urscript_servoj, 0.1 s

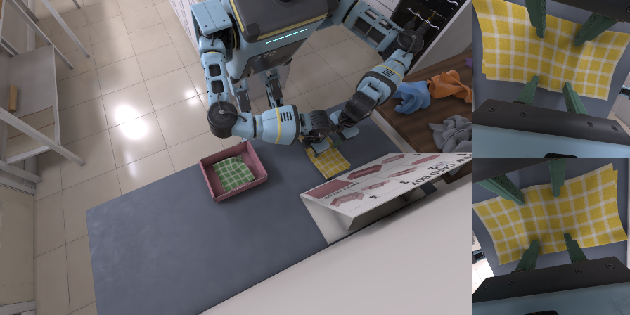R joints 108 21 -90 91 84 -76 -21, 514 -24 21, -1 20 -98, 100 2 -1, 50. L joints 107 27 -89 96 83 -78 -21, 509 64 21, 0 -18 -98, -100 0 0, 50. Torso joints 378. Base. Camera 807 -440 819, -44 13 -89, 39 92 -6
servoj([1.8904, 0.3704, -1.5658, 1.5920, 1.4736, -1.3208, -0.3725]) # right
rq_move(139) # right
servoj([1.8747, 0.4755, -1.5457, 1.6827, 1.4448, -1.3545, -0.3670]) # left
rq_move(140) # left
set_torso([0.378])
set_base([0.000, 0.000, 0.0000])

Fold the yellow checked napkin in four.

servoj([1.9031, 0.3701, -1.5541, 1.5941, 1.4865, -1.3358, -0.3719]) # right
servoj([1.8897, 0.4750, -1.5339, 1.6862, 1.4599, -1.3713, -0.3645]) # left
